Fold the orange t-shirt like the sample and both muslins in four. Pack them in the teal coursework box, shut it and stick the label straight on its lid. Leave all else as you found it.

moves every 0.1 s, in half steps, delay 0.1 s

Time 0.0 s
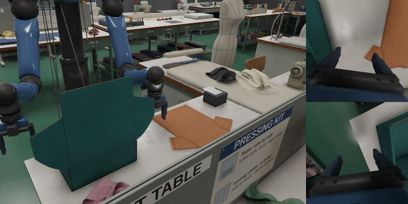C528 R379646424500600500590500543094e362613498 L507649485500600500590500544094e469614551

hold
L517492506491498495500
L542478515481496490500
L557470523472494485500
L562468525470494484500
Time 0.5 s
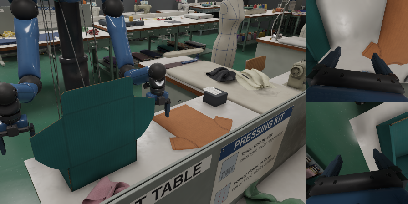C528 R379646424500600500590500543094e362613498 L513646487505599490589500546094e470615554

R500498502 L562466525470494484500
L561466523472494483500
L557456519474494485500
L550438512480494488500
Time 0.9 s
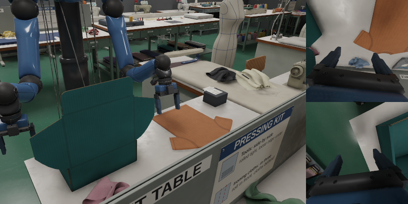C528 R379646424500600500590500543094e362613498 L526638492518593469587500550094e469619564

L545424508482494488500
L543422507484496488500
L543422509485496490500
L543422509483494490500
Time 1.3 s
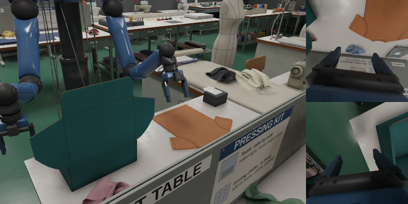C528 R379646424500600500590500543094e362613498 L536622494527587458585499553094e473618564

L543422509482494488500
L543420507484494488500
L543422507485494490500
L543422509483496490500
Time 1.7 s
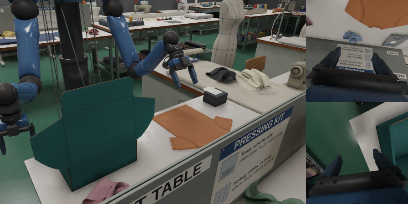C528 R379646424500600500590500543094e362613498 L546605496536578449582499557094e480615563

L544420511482496488500
L543420509484494488500
L531442506489496491500
L512476502
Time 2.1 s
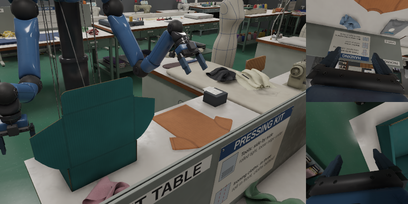C528 R379646424500600500590500543094e362613498 L555588497544568441580500560094e488611561

hold
hold
hold
hold
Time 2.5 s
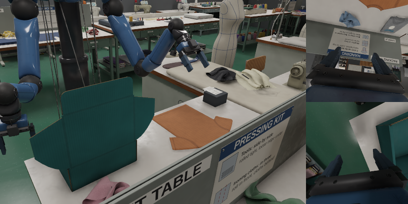C528 R379646424500600500590500543094e362613498 L556586498544567441580500560094e490610561

R500500518487500494491 L468522504504498503494
R502498536476500489480 L436546508509498507487
R501494554476500489500 L423554510511500509500
R500488563481500490469 L423552510513500510480
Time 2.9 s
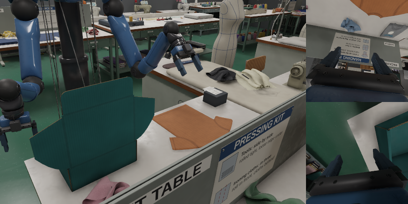C528 R380646429505599489590500543094e360617505 L547593498543571444580500560094e485613562

R500488564483500490500 L425554509513500510500
R502488564483500492476 L426556507513500510490
R504488564483500492500 L426556507514498512500
R502488564483500492488 L424554507514498512493
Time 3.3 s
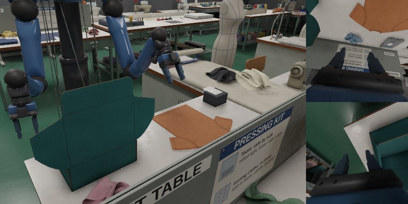C528 R380643443511596475590501543051e356624524 L531605500537579452579500561067e473618565

R500488564485500492500 L425554509513500510500
R502488560485500492500 L431548509513500508500
R501492538 L456530505509500507500
R500498512498500498500 L484510502
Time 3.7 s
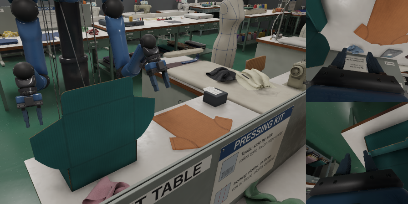C528 R380641456517592464590500543039e351626543 L515616502532586460579499561060e463622570

R502502500 L500502498
hold
hold
hold
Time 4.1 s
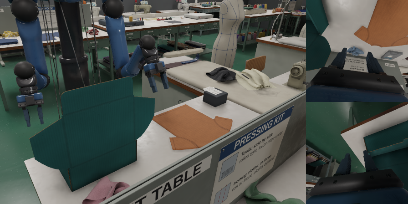C528 R380641457517592464590500543039e350626545 L515617502531587461579500561060e463622570

hold
hold
L500498500
R500500500
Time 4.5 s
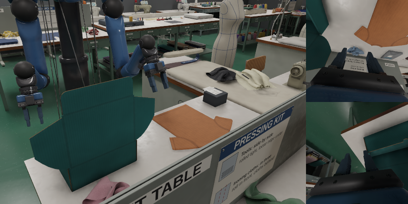C528 R380641457517592464590500543039e350626545 L515617502531587461579500561060e463622570

hold
hold
B500502501
B501508502
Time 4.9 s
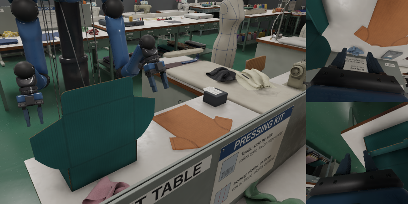C528 R380641457517592464590500543039e350626545 L515616502531587461579500561060e463622570

B503517505
B505527507
B507535510
B508543512
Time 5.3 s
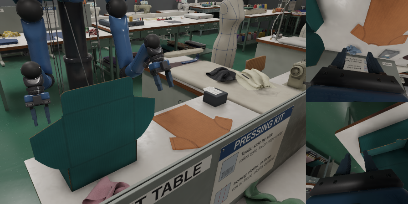C528 R390641459518591464589500545039e357626547 L523616506532586461578499563060e469622573

B508550514
B509555515
B510559516
B511562517
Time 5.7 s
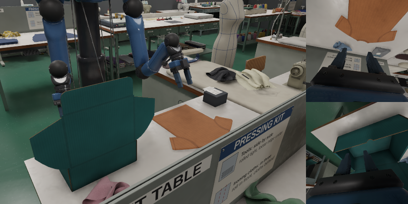C528 R418641466520592465587500549039e379626551 L549616519533587463575500566060e490622582

B511564518
B511566519
B510566519
B510564518
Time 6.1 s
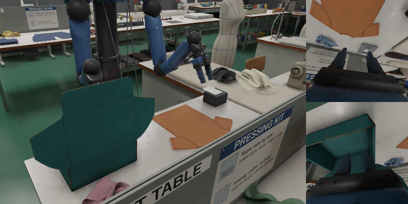C528 R453641476521592466584500553039e409626559 L581617536535587464571500570060e518622596

B510560517
B510557516
B509552514
B508546512
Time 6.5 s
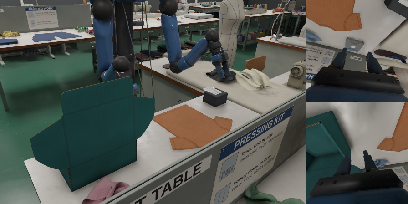C528 R484640487523592467582500558039e436626568 L609616555537587466568500574060e543622611

B507538511
B505530509
B504522507
B502514504
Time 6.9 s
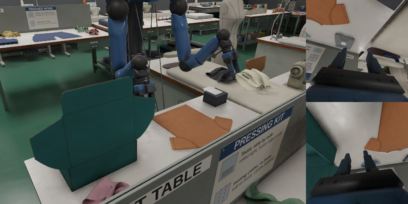C528 R503640495524592468580501560039e454626575 L626617566538587467565500576060e560622621

hold
hold
B500500500
R498506498 L498504498
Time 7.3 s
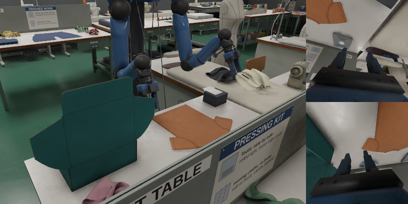C528 R505641496524592468580500561039e457626576 L627616567538587467565500576060e563622624

R502518502e500518500 L502520502e500518500
R502534504e500536500 L504536503e500536500
R502546502e500544502 L502546502e498544502
R500548498e498542502 L500546498e496542502
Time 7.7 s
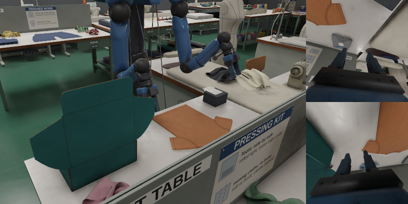C528 R505646496524592468580500561039e457630577 L628622568538587467565500576060e562626624

R498544498e500540500 L496542499e498542502
R498530498e503540496 L496530500e505538495
R500512500e503526494 L500514502e507524495
hold
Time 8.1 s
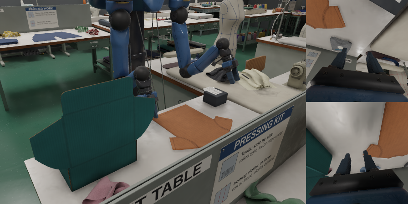C528 R505655496524592468580500561039e457639577 L627630568538587468565500576060e562635624

hold
hold
hold
R501506520502500502500 L470510471502502504497
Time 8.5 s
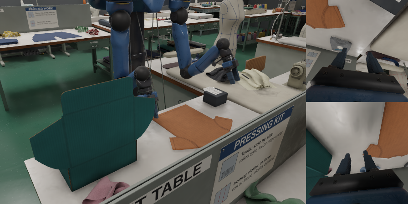C528 R505654496524592468580500561039e458640576 L628630568538587468565500576060e563636624

R503512538507500505497 L441520445505506505500
R503514544507500505500 L430522436505508507500
R504514546507500505500 L432522438505506507500
R504514546509500505500 L432522438505506507492
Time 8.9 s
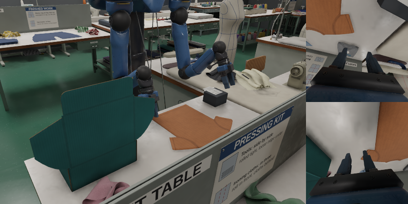C528 R505657504521593471580501561036e455639580 L616634556533589469568500573057e560636621

R504514546509500505500 L432522438505508507489
R506514546507500505500 L434522438505508509500
R505514544507500505497 L434522438505506509497
R503514544509500505500 L432522438505506507500
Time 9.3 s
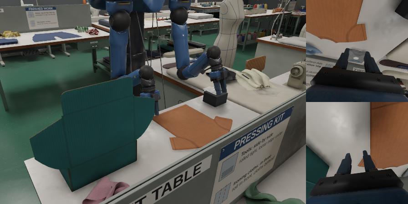C528 R507660514517596476580501560033e452639583 L601639543526592472571501570043e557635616

R503514544509500505500 L432522438505508507497
R504514546509500505500 L432520438505508507500
R504514546507500505500 L432522438505506507500
R507514537507500505500 L432530440505504507500
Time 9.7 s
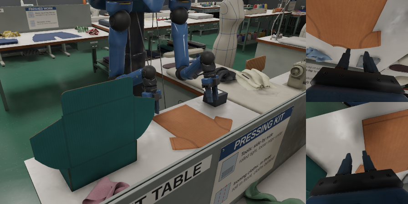C528 R507663524513598482580500560033e448638585 L586644529520595475575502566040e555633608

R506516530506500503497 L432536440507504507496
R507516525506500503500 L434540440507504505500
R507514525506500503500 L432540440507504505500
R507514527506500503500 L432540440507504505500
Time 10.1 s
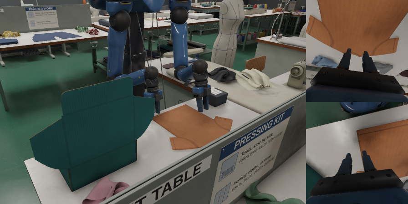C528 R509667530510599486580500560033e445638585 L571653516516597480576501564036e551630600

R505514528507500505496 L432540440507502505497
R505514528507500505500 L432540442507502505500
R507514525504500503500 L432540440507504507500
R505516526504498503500 L432540440507504507500
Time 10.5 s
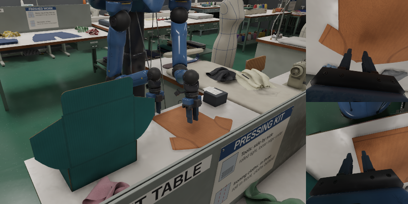C528 R510670536506599491580500560029e444638584 L556662502512598486578500563033e547624590

R505516528506498503500 L434540440507504505497
R507514527506500503500 L436538441505504505500
R507512523506500503500 L439536445505502505500
R504508516 L459524465
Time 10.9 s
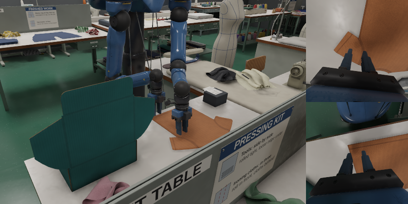C528 R512673542504600495580500561029e443638583 L541671489507599491579500561030e541614576

L486506486
L500500498
hold
hold
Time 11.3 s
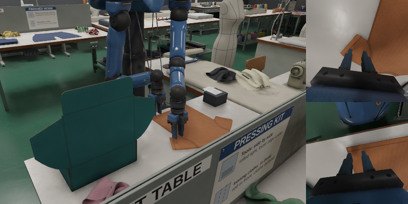C528 R512674543503600496580500561029e443638583 L537673486507599491579500561030e539607571

hold
L502500500
R502498498 L502502500
hold
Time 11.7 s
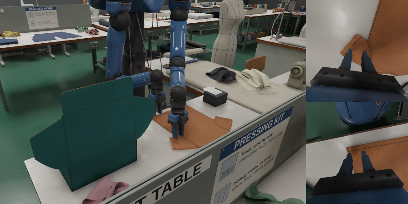C528 R512674543503600496580500561029e443638583 L538673486506599491579500561030e539607571

R500500500
hold
L500498498
R498504500 L498504496
R492514497502500504500 L495516491
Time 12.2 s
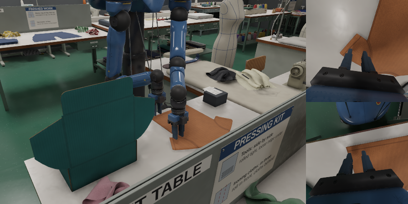C528 R512674543503600496580500561029e443638583 L538673486506599491579500561030e539607571

R487522496505500505500 L490528485
R485526496506500503500 L488532483498500498500
R487524496504500503500 L490526485
R494516499 L495516493
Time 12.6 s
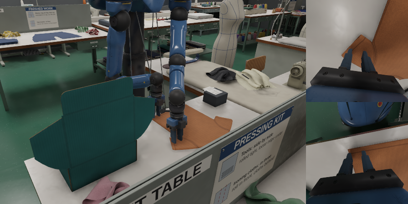C528 R510678542501600499579500561029e443638584 L536678483507599491579500561030e538601566

R498510500500500500500 L498510498
R500510500 L500510502
R500508500 L500510502
R500508500
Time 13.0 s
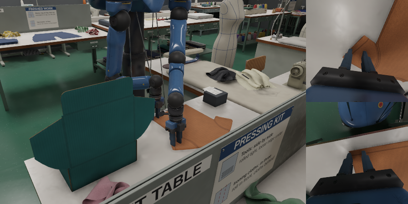C528 R509681542500600500580500561029e443638584 L535680482507599490579500561030e538597563

hold
hold
hold
R500506502500500502497 L502508504500500500496
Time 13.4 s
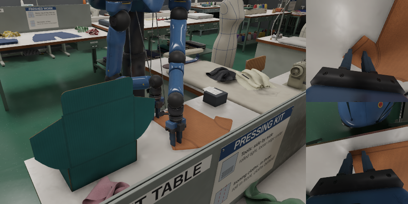C528 R509681542500600500580500561029e443638584 L535680482507599490579500561030e538596563

R502506502500500502492 L502506504500500500490
R504504501 L505506505502500500490
R504504503500500500490 L507506505502500500490
R504506503 L507506505
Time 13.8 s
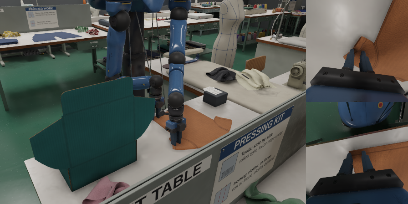C528 R509681542500600500580500561027e443638584 L536680482507599490580500561020e538598564

R504506503500500500493 L507506505500500500493
R504504503 L505506505
R502506502500500502497 L507506505500500500497
R504506503 L507506507
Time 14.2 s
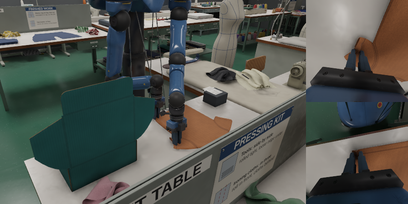C528 R510681543500600500580500561010e443638584 L536680483507599490580501561011e538600565

R504506503500500500497 L507506507502500498497
R504506503 L507506505
L507506505500500500495
R502506502
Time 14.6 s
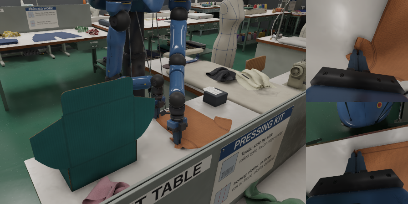C528 R511681544500600500580500561006e443638583 L537680484507599490580500561003e539601566

R504506503 L505506505
hold
hold
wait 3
R502498502498500500500 L504492503500500502500
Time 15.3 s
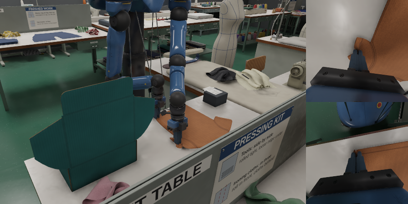C528 R511681544500600500580500561006e444638583 L538680484507599489580501561003e539603567

R502490502496500500500 L509478507499502504500
R504486503492500501500 L511464509495502509500
R505482505490500499500 L511458511493502511500
R507482507490500499500 L518456516491502511500
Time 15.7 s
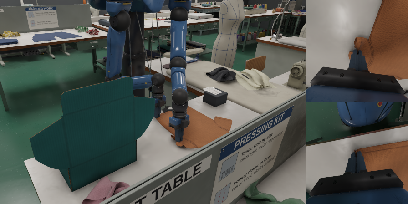C528 R512679544500600496580502561006e443638582 L539676485503599488580505560003e541609572

R509484507490502499500 L525456519491502511500
R511486507488502500500 L529460521491502511500
R511486509488500501500 L531464522491502511500
R511488511488500501500 L533470526492502513500
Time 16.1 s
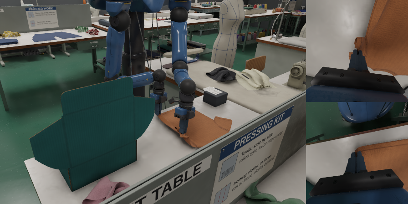C528 R514675546500599488580507559006e442638581 L544666489495598481580515558003e545617579

R513492510490502499500 L536474528492502513500
R513494510490502499500 L538480530491500511500
R513494510488500501500 L538486530491502511500
R513496508488500501500 L538492530492502513500
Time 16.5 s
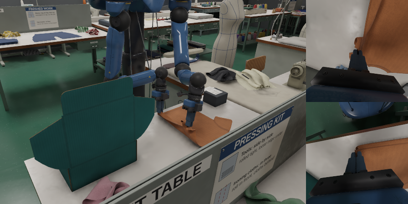C528 R517673548500598480581512558006e442638578 L552661495486596474579527556003e551622587

R511498509490502499500 L536496528491502511500
R507500505494502499500 L522498517495502507500
L507500505498500502500
R500500500
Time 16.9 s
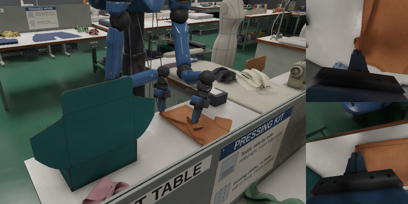C528 R519673550499596472581517556006e443638577 L559659500478593469577536553003e555626594

hold
hold
hold
R509494507494500501500 L520504516495502509500
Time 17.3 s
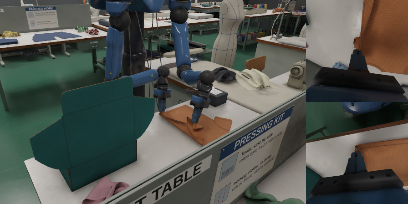C528 R519673550499596472581517556006e443638577 L559659500478593469577536553003e555626594

R518490514488502501500 L538510530488502516500
R522496517488502503500 L547520534486502518500
R520504516491502505500 L544528533486502518500
R518510514493502505500 L540534529488502518500
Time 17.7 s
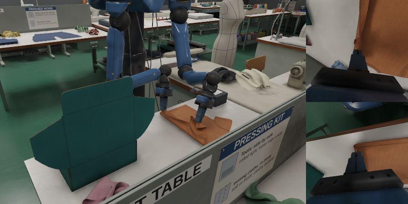C528 R522672552498594466581521554006e447639575 L565662505470588463574546549003e558629600

R513514510495502505500 L533538526488502516500
R511516509497502504500 L527540521489502511500
R509518509499502504500 L522540517491502509500
R507518507 L518538514493502509500
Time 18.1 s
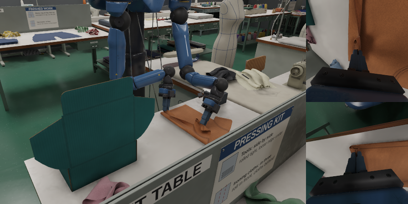C528 R526675555494592462581527552006e452639574 L573670511459580456569559543003e561632607

R504514503 L513532510495500507500
R502508502500500500500 L507518505497500504500
hold
hold
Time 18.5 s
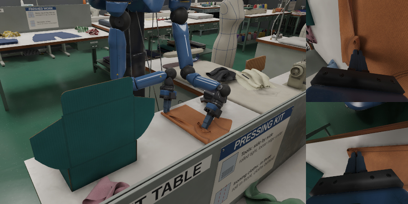C528 R527678556492592462581528551006e453639574 L576677513454576453566564540003e562632609

hold
hold
hold
R500500500502500500503 L500498500504500498510
R500500500504498498510 L500498500505500493515
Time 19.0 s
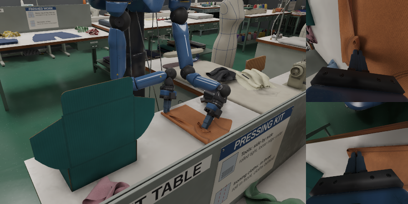C528 R527678556493592462581528551006e453639574 L576677513455576454566564540003e562632609

R500498500504498498500 L498498500505500491500
R498498500504500498500 L498500500507498491500
R502500502510498497500 L502502502512498486500
R504502503516496496500 L506502503515496478500
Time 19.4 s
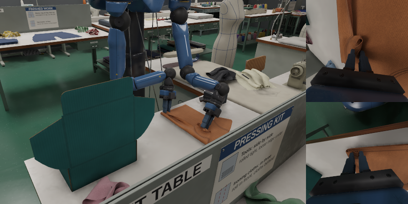C528 R527678556495594465581524553016e452639574 L576677513460581458570557544018e561632609

R504502503519496494500 L507504505517496476500
R504502503517498494500 L507504507519496475500
R507502505515498494500 L511502509519496475500
R509500507513498494500 L513504510517496478500
